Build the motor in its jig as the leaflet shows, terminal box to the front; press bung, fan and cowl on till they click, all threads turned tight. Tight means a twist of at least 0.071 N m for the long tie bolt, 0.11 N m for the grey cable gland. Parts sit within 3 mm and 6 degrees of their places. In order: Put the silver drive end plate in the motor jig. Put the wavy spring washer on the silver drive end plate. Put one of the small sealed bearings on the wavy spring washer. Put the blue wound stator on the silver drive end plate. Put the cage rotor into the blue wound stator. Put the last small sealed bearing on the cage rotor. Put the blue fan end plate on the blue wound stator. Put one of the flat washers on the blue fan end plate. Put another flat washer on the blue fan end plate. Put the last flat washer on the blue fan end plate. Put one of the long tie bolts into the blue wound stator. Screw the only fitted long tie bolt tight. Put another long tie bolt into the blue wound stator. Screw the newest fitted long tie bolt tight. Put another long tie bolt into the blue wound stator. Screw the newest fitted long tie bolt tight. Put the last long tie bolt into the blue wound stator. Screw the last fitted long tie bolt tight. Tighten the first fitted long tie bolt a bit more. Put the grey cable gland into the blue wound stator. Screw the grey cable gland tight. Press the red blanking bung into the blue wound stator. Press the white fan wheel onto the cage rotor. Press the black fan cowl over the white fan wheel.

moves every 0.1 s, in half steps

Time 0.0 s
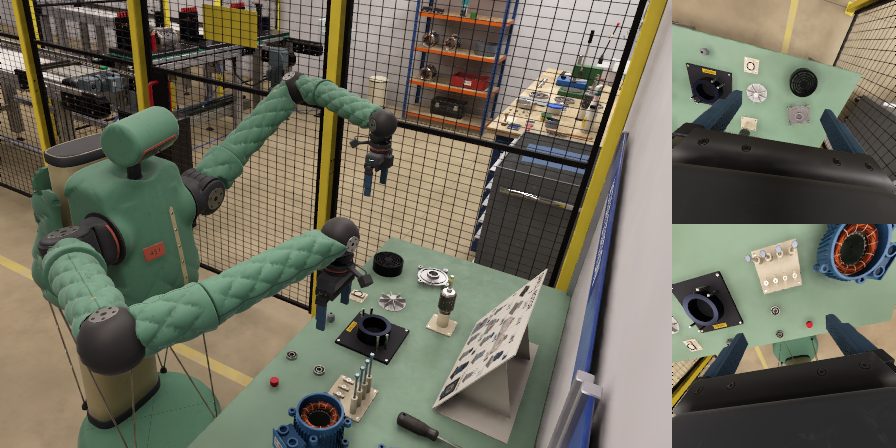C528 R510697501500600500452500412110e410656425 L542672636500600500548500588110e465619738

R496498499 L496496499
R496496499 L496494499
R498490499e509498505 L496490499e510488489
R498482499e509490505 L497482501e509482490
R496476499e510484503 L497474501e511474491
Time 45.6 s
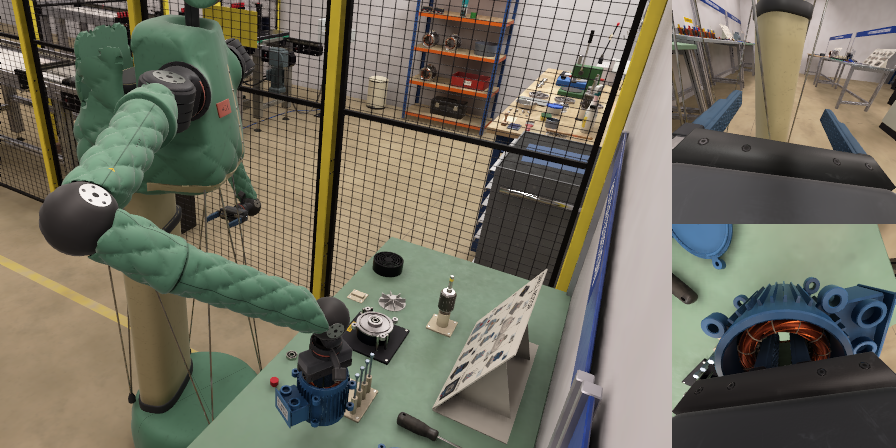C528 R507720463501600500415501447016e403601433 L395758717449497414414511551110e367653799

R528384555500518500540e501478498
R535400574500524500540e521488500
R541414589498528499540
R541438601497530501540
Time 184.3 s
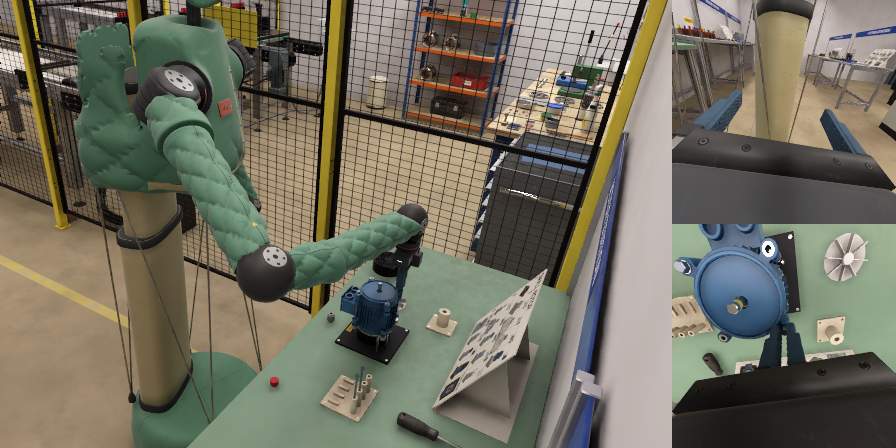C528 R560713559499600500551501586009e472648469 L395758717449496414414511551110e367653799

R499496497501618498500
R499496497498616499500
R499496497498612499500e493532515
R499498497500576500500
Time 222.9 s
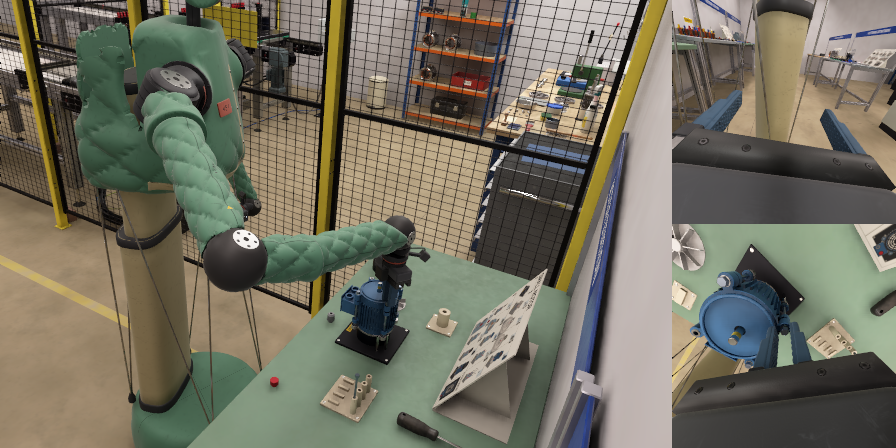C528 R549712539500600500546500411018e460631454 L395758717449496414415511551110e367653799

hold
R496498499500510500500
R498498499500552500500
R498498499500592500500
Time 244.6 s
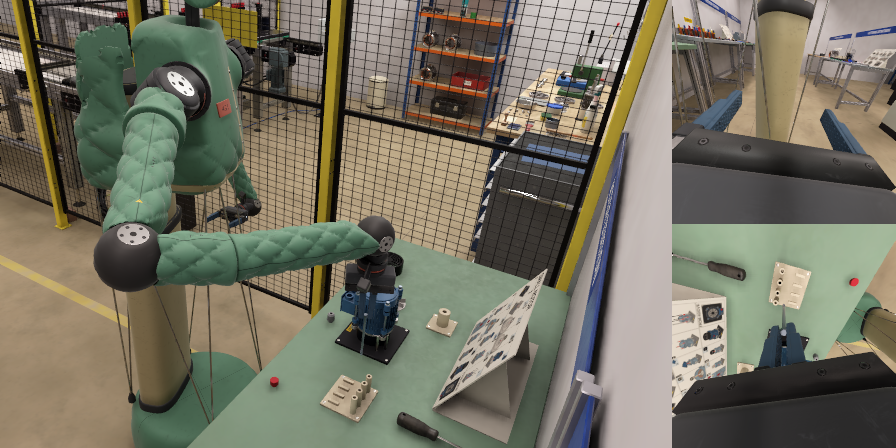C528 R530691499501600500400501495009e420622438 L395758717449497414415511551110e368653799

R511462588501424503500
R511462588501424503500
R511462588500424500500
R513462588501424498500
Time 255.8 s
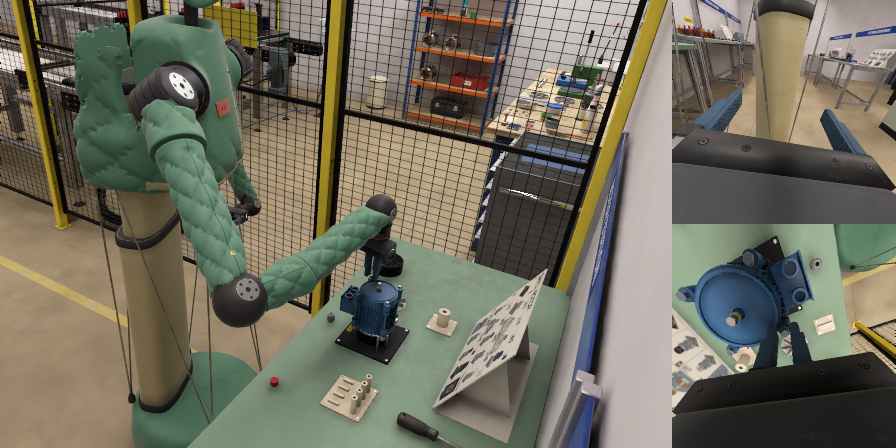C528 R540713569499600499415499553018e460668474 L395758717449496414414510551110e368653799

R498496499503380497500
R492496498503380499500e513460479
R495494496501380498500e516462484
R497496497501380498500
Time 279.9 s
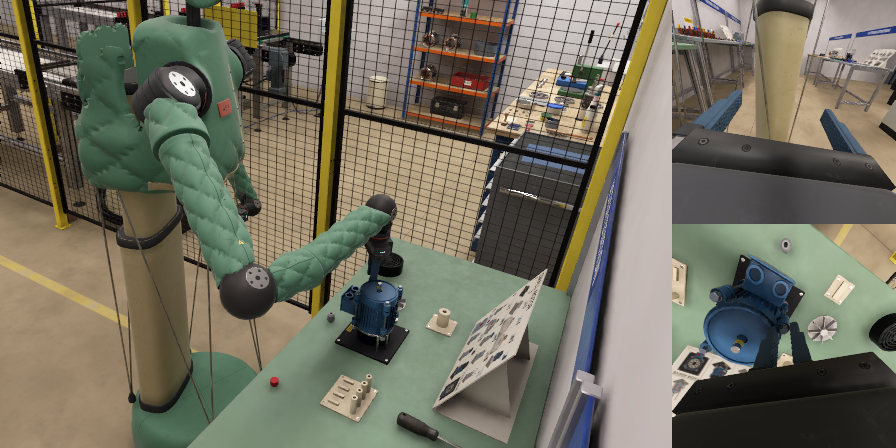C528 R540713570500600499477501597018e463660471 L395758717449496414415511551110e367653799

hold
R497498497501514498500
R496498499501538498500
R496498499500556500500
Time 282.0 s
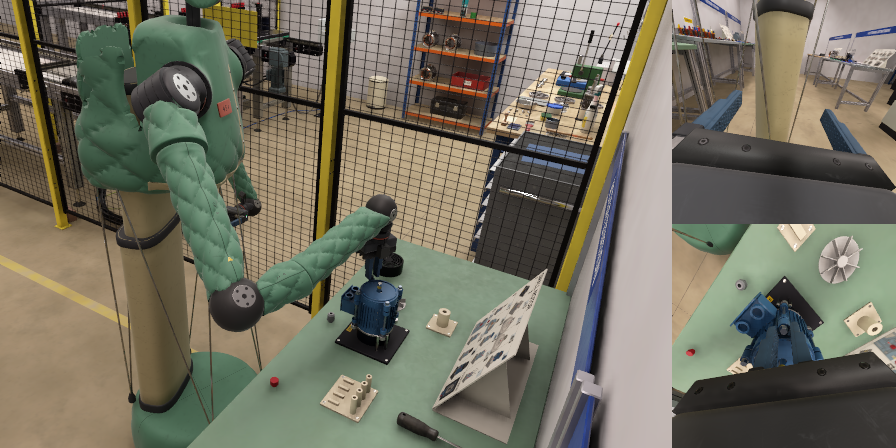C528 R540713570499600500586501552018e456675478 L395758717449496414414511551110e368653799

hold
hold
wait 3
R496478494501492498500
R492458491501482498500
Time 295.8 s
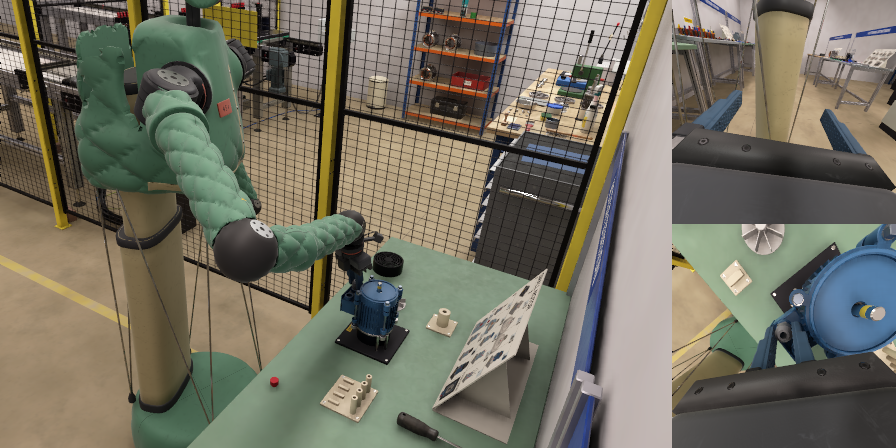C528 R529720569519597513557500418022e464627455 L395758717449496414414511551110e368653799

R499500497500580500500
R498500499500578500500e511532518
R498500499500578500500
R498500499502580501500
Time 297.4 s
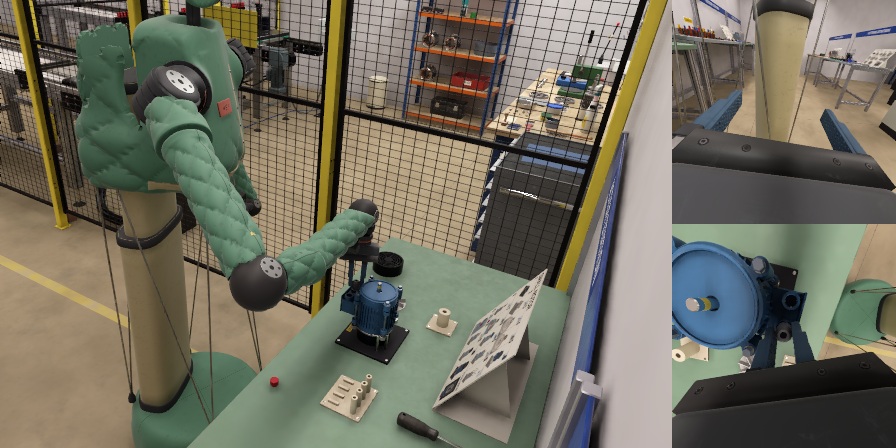C528 R529720568497597478401500512022e468656471 L395758717449496414415511551110e367653799

R498500499501578498500
R498500499501578498500
R498500499500574500500
R498500499500548500500
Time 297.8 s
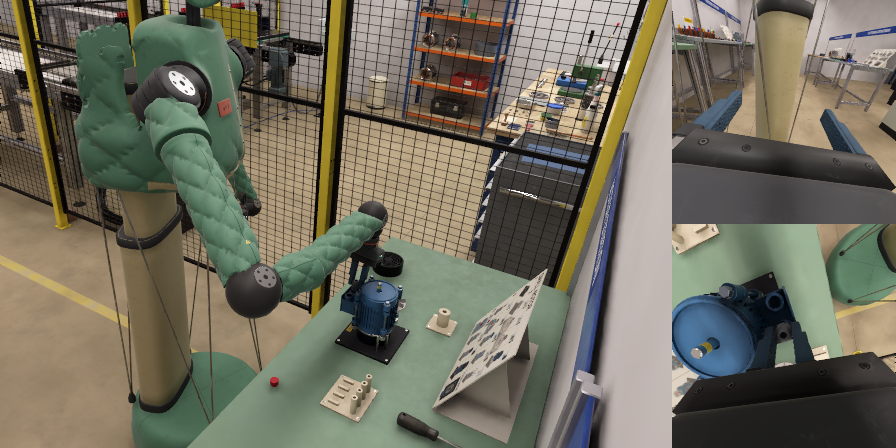C528 R529720568485597483422499563022e465662474 L395758717449496414415511551110e367653799

hold
hold
hold
R498500499501500498510
R498500499501492498509
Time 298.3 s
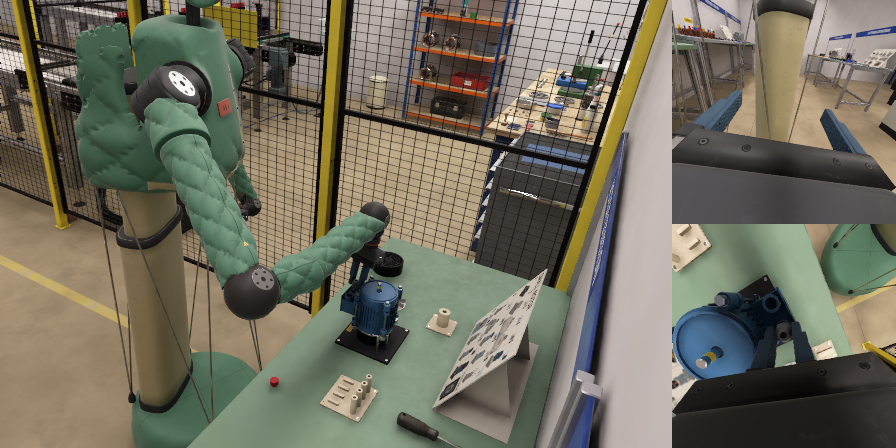C528 R529720568484597484427500569022e464663474 L395758717449496414415511551110e368653799

R501500498503454497500
R501500498506416496500
R499496497508394496500
R498494499507388498500
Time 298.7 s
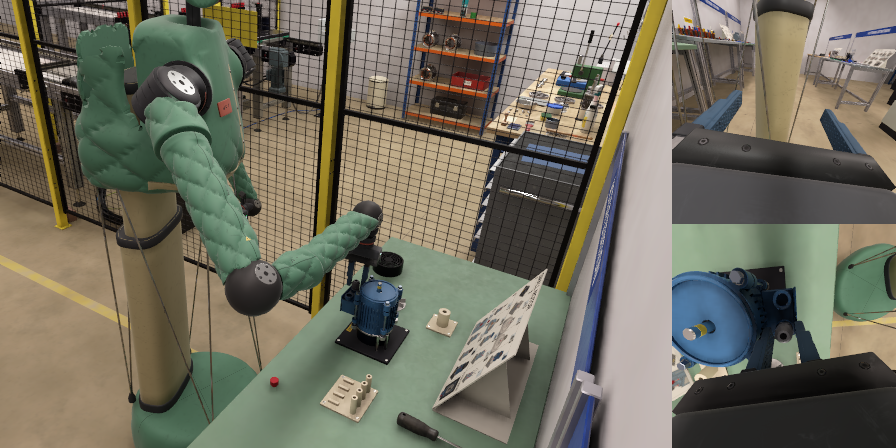C528 R529721568495598482403500525031e466657471 L395758717449496414415511551110e367653799

R500494500508388501500
R499496497508392502500
R498496499508390502500
R498496499507390504500
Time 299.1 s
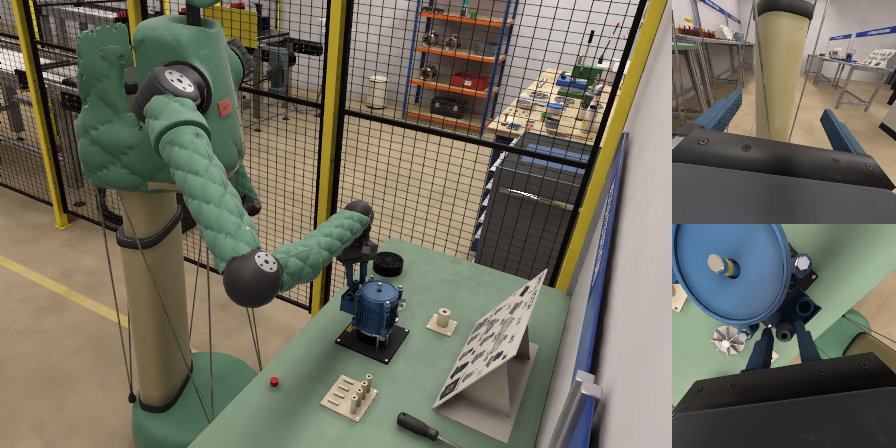C528 R529720568507599488415500447031e466648465 L395758717449496414414511551110e367653799

R498498499506390506500
R496498499506390508500
R496498499504390508500
R498496499504390508500
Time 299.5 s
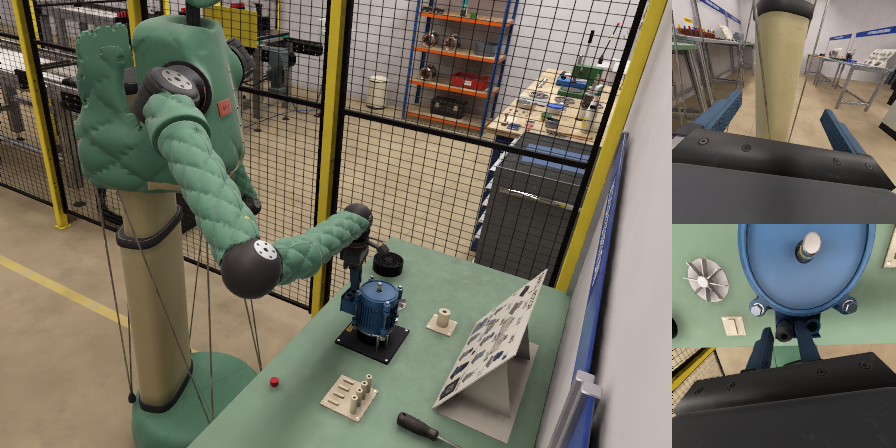C528 R529720568508600498480500402031e466639461 L395758717449496414414511551110e367653799

R498498499501390509500
R498498499499388508500
R498498499498388508500
R497496497496398505500
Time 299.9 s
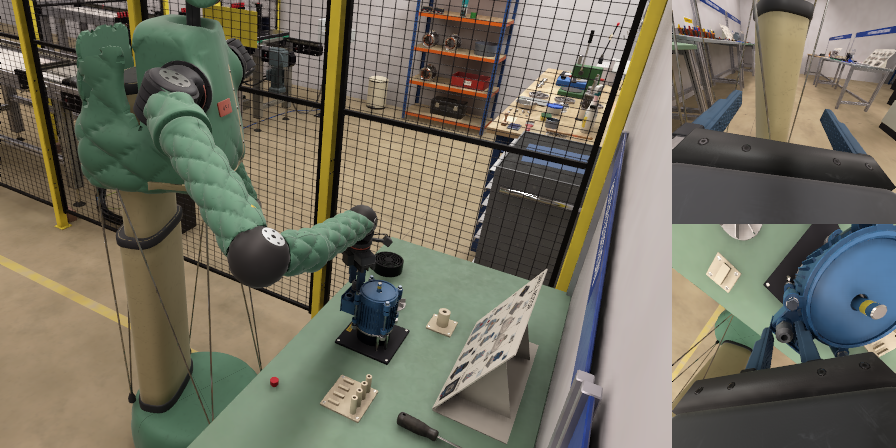C528 R529721569502600502557500418031e470632461 L395758717449496414415511551110e368653799

R497496497497434503500
R496498499499474502469
hold
R499498497500508500500
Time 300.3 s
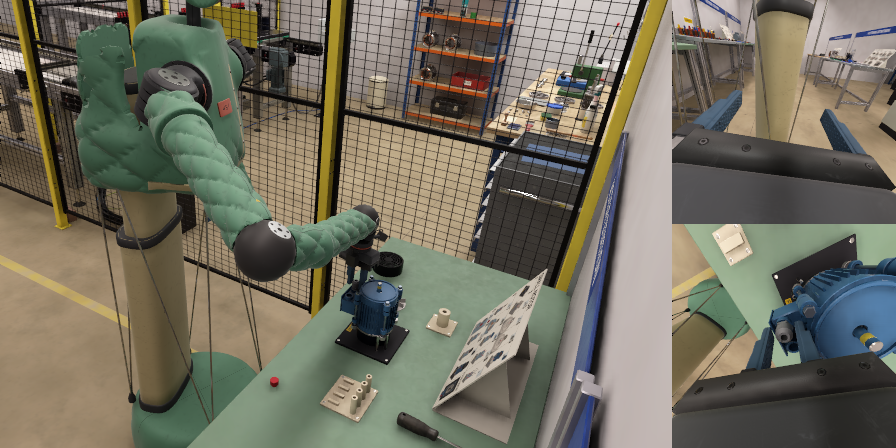C528 R529720568500600501579501438023e472629461 L395758717449496414415511551110e367653799

R499498497500546500500
R498498499498588499500e495520503
R498498499498610499500
R498498499500614500500
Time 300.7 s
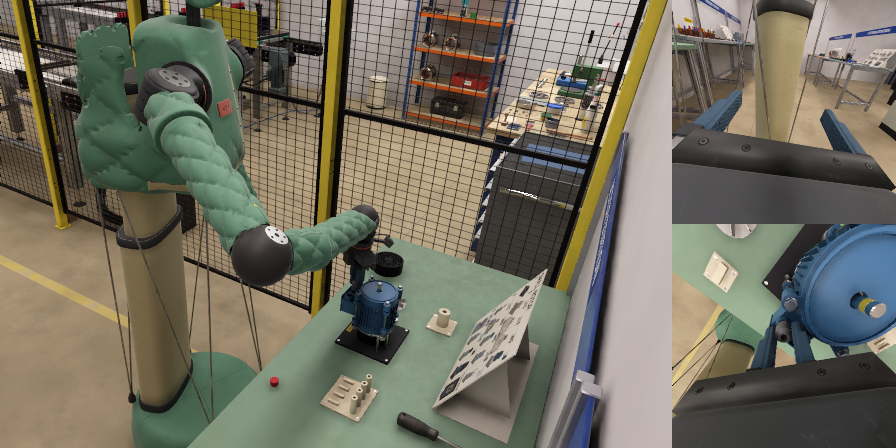C528 R529720568500600500536500407022e471633461 L395758717449496414415511551110e367653799

R498498499501610498500
R498498499501614498500
R498498499500612500500
R498498499500614500500
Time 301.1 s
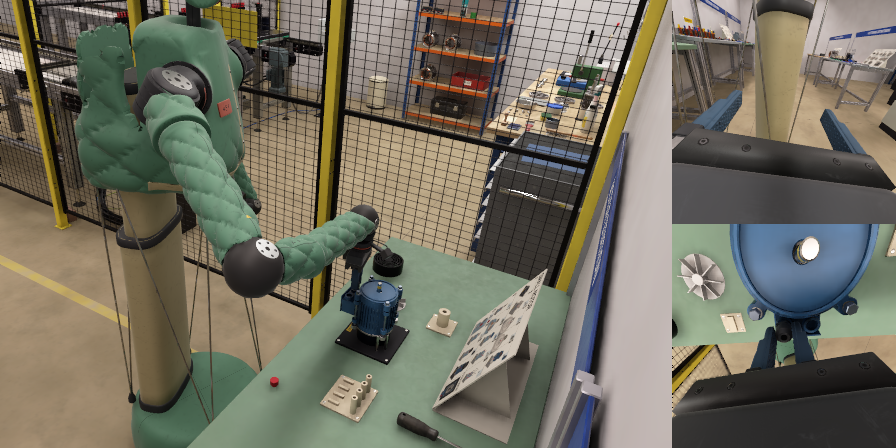C528 R529721568500600500458500409022e467640462 L395758717449496414414511551110e367653799

R498498499500614500500
R498498499500610500500
R498498499500612500500e487530508
R498498499500614500500
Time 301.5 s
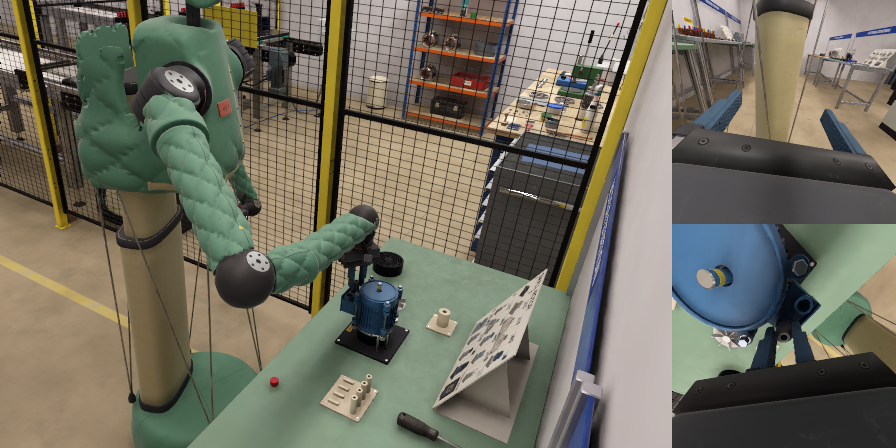C528 R529721568500600500405500469022e462647463 L395758717449496414414511551110e367653799

R498498499500612500500
R498498499500614500500
R498498499500610500500
R498498499500610500500
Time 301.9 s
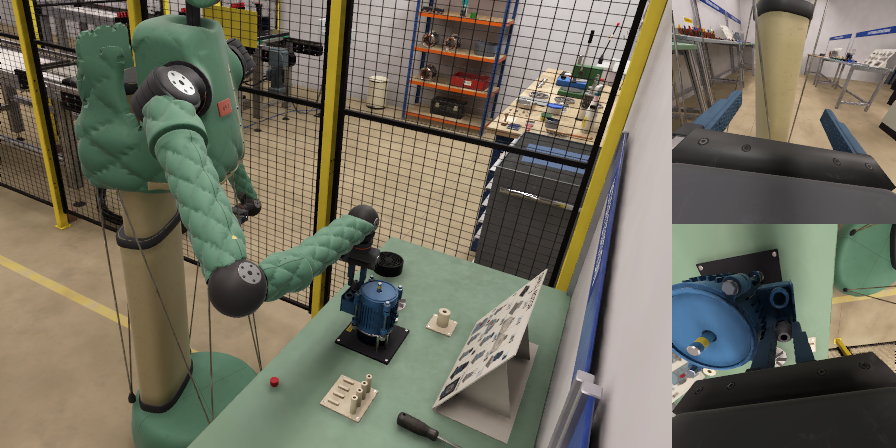C528 R529721568500600500413500549022e458655464 L395758717449496414414511551110e367653799

R498498499500610500500
R498498499500612500500
R498498499500610500500e486536517
R500498500500612500500
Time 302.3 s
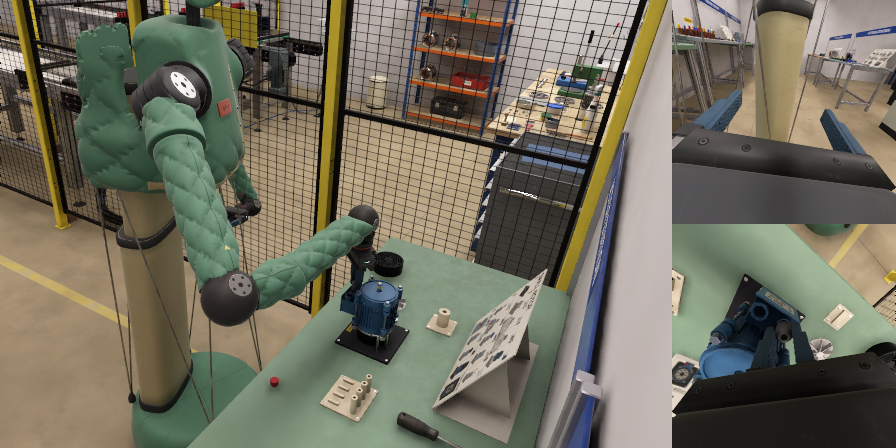C528 R529721568500600500477500597022e454663467 L395758717449496414415511551110e367653799

R500498500500610500500
R498498499500612500500
R498498499500612500500
R498498499500612500500
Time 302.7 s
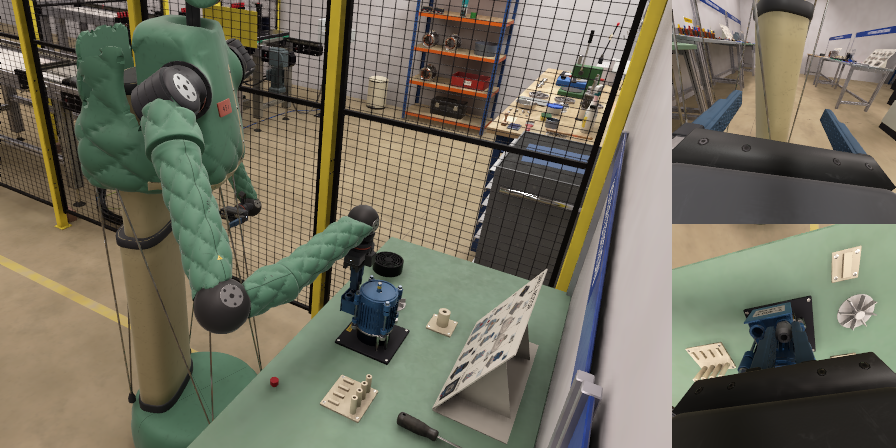C528 R529721568500600500554500584022e449672471 L395758717449496414415511551110e368653799

R498498499500612500500
R498498499500606500500
R498498499500570500500
hold
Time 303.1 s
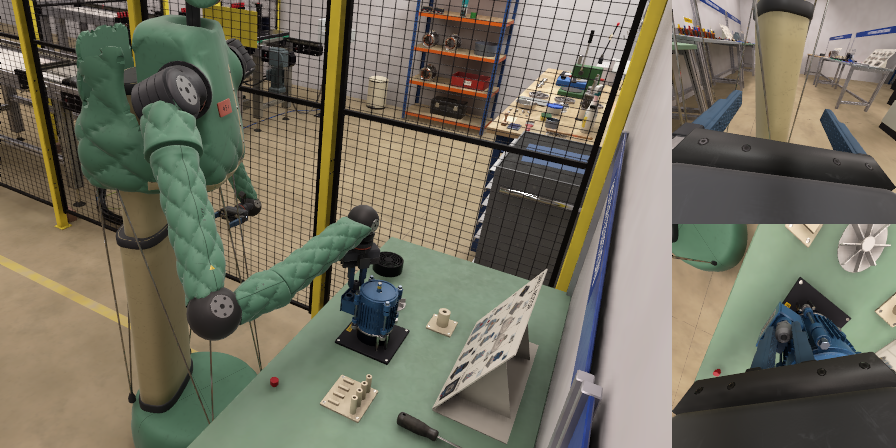C528 R529721568500600500595500530022e444680476 L395758717449496414414511551110e367653799

R498498499500504500500
hold
R498498499500500500510
R498498499500498500509
R498498499500492500500
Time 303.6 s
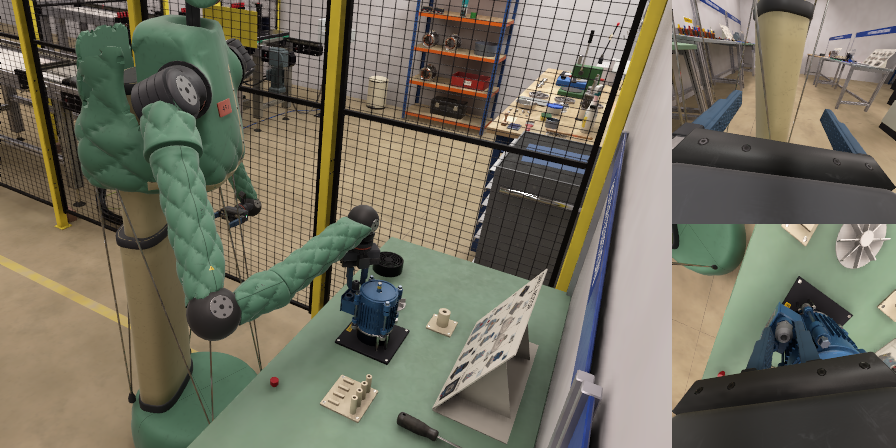C528 R529721568500600500596500528031e444681477 L395758717449496414415511551110e368653799

R499498497500454500500
R499498497500414500500
R497496497500392500500
R497496497500388500500
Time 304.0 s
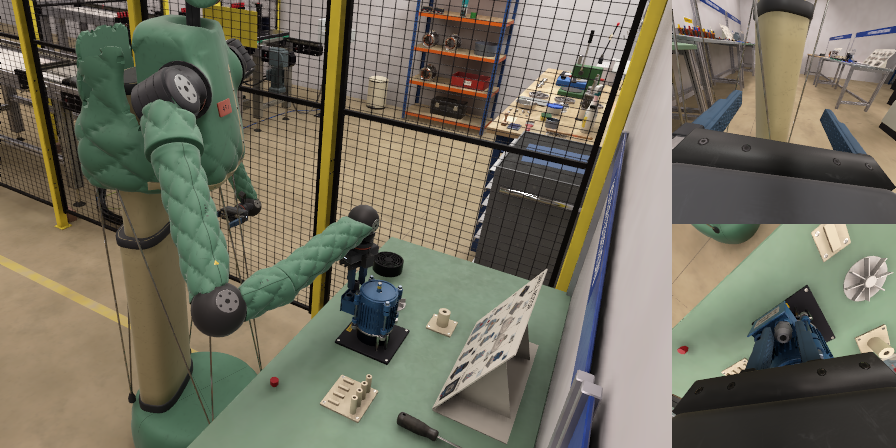C528 R529721568500600500570501572031e448674473 L395758717449496414414511551110e367653799

R499496497502388501500
R498496499502388501500
R496496499500386500500
R496496499500386500500
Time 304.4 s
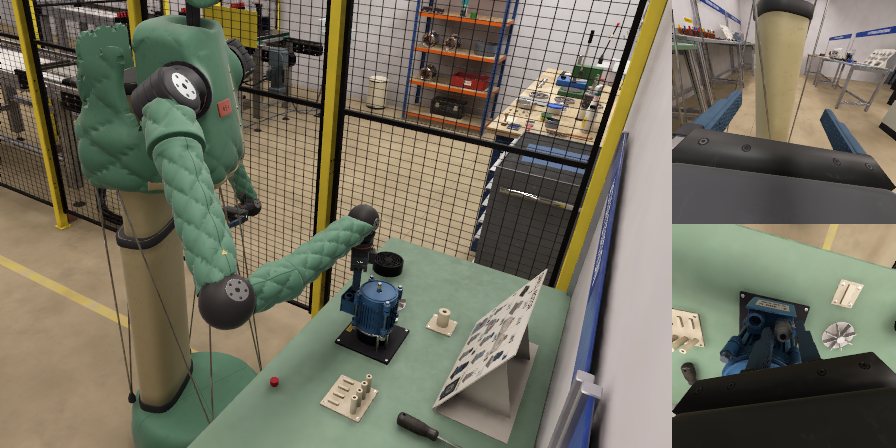C528 R529721568500600499495501600031e453665468 L395758717449496414415511551110e367653799

R499496497502388501500
R499496497502388501500
R498496499502390501500e525458487
R498498499500390500500
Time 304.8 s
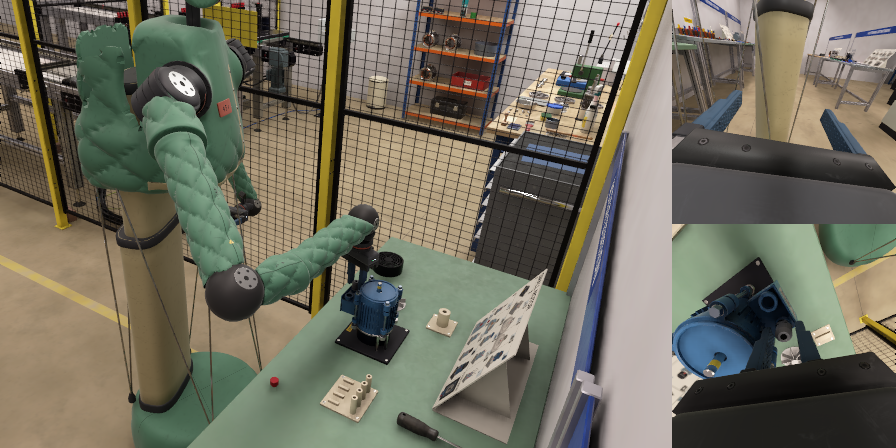C528 R529720568500600500423500564031e458656465 L395758717449496414415511551110e367653799

R499498497500388500500
R497498497502388501500
R499496497502388501500
R498496499500388500500
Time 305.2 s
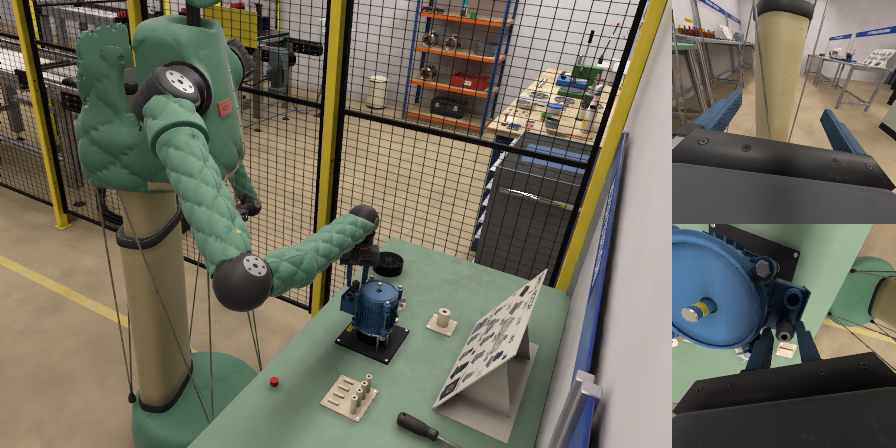C528 R529720568500600500401500488031e462648463 L395758717449496414415511551110e367653799

R498498499500388500500
R496498499502388501500
R498496499502388501500e522464497
R498496499500388500500
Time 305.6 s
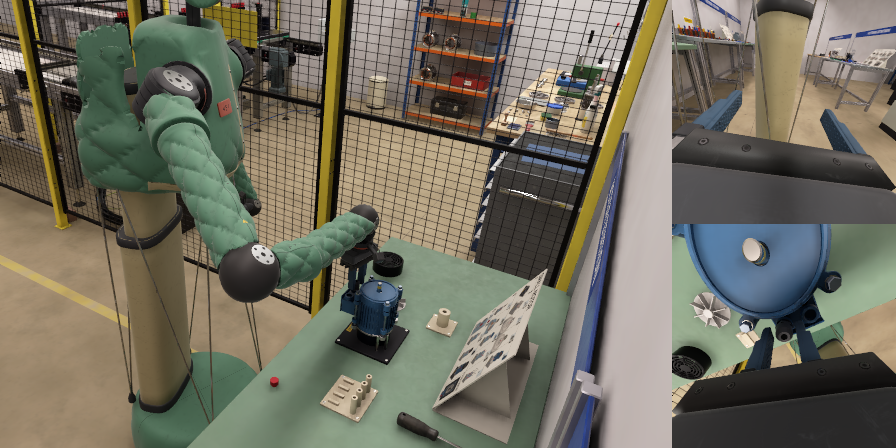C528 R529720568500600500441500419031e466641462 L395758717449496414415511551110e367653799

R498498499500388500500
R496498499500388500500
R499496497500388500500
R499496497500390500500
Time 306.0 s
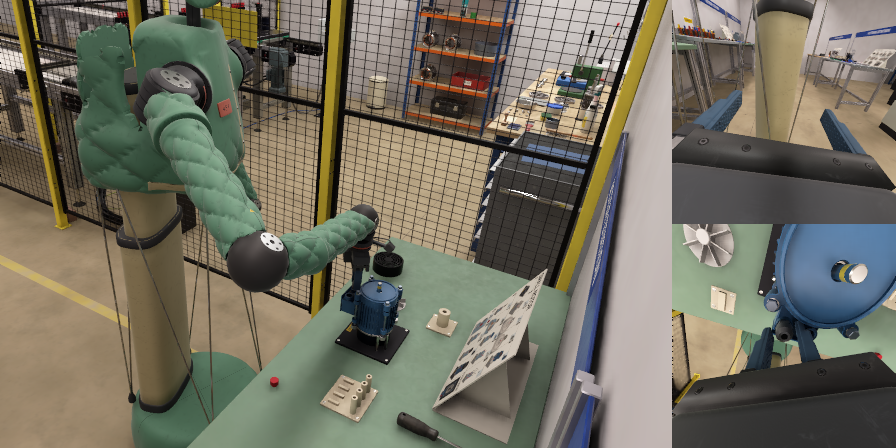C528 R529720568500600500518500402031e470635461 L395758717449496414415511551110e367653799

R498498499502388501500
R498498499500396500500e522468503
R498498499500430500500
R499498497500474500469
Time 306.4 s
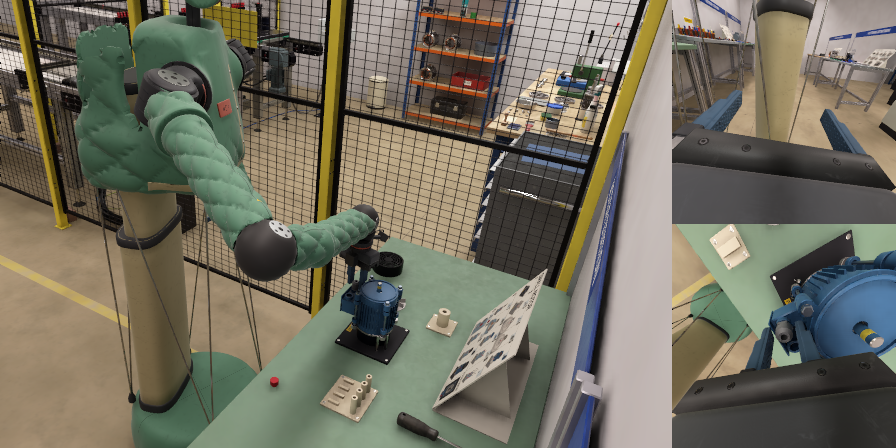C528 R529720569500600500577500436031e473629461 L395758717449496414414511551110e367653799

R497498497
R497496497500508500500
R496498499500546500500
R498498499500588500500
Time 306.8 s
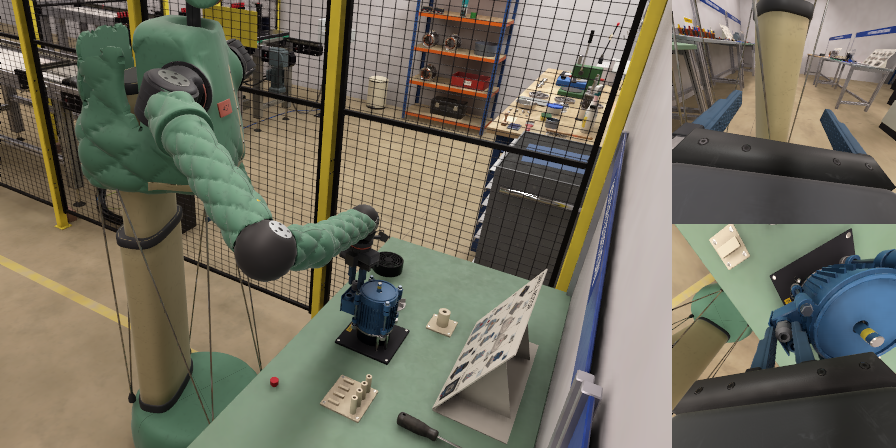C528 R529720568500600500569500428022e472630461 L395758717449496414415511551110e367653799

R498498499500608500500
R498498499500612500500
R498498499500614500500
R498498499500612500500
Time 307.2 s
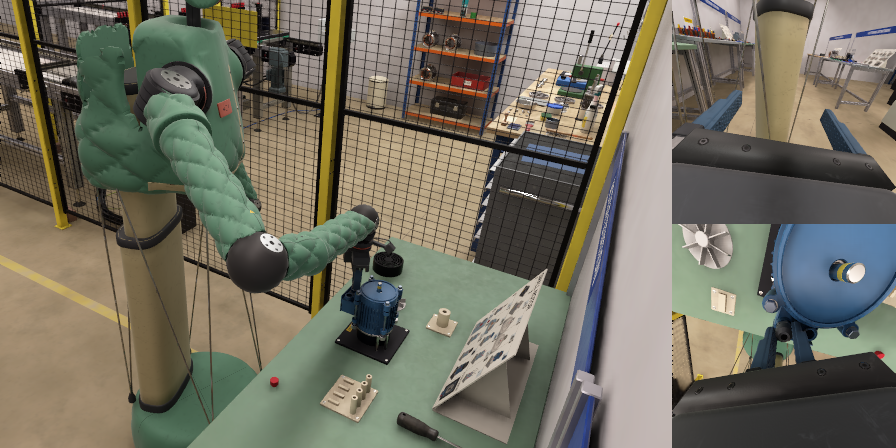C528 R529721568500600500495500400022e468637461 L395758717449496414415511551110e367653799

R498498499500610500500e488528505
R498498499500612500500
R498498499500610500500
R498498499500612500500
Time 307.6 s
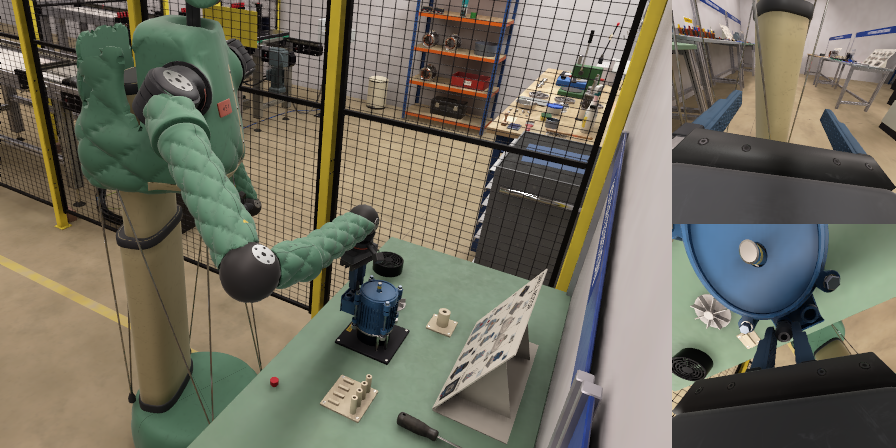C528 R529721568500600500424500435022e465643462 L395758717449496414415511551110e367653799

R498498499500612500500
R498498499500614500500
R498498499500612500500
R498498499500612500500
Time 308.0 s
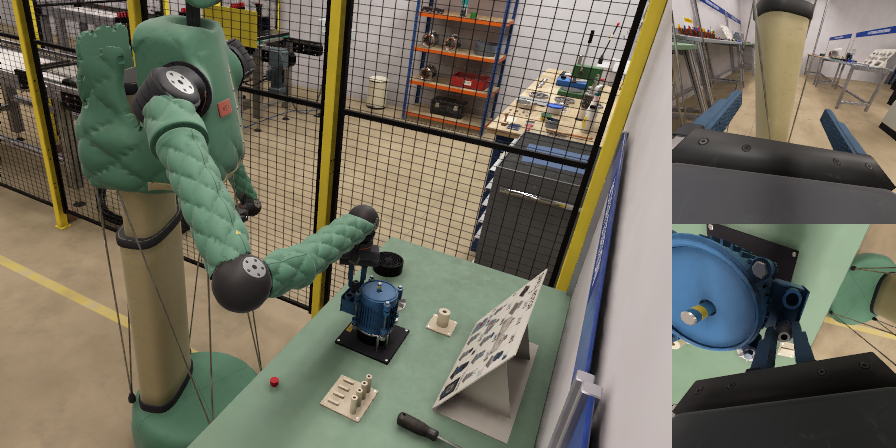C528 R529721568500600500401500511022e460651463 L395758717449496414414511551110e367653799

R498498499500610500500e487532513
R498498499500610500500
R498498499500610500500
R500498500500612500500
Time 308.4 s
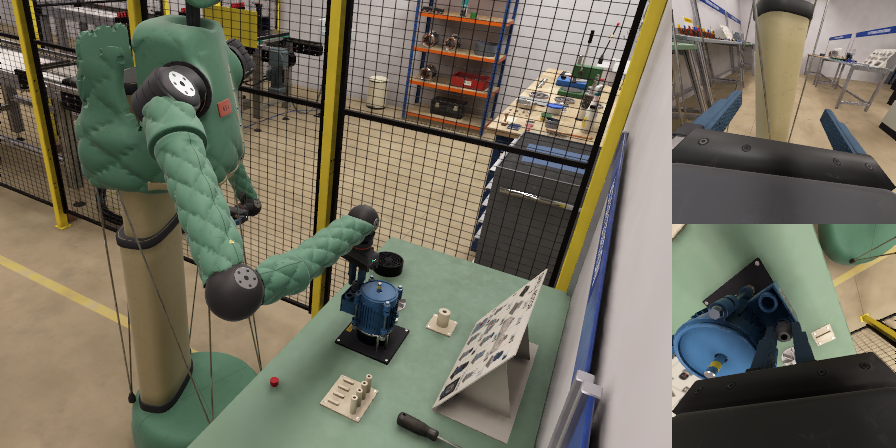C528 R529721568500600500439500579022e457658465 L395758717449496414415511551110e367653799

R500498500500614500500
R500498500500614500500
R500498500500612500500
R500498500500610500500
